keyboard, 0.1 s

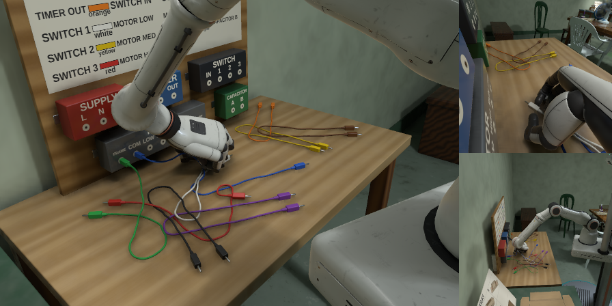R -81 494 880, -6 88 48, 99 -1 13, 10, tips 25 44 155, 25 89 157, 9 62 105, -14 57 93, -30 55 85. Base. Camera 497, -2 48 88, 100 4 0

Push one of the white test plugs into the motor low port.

> f1
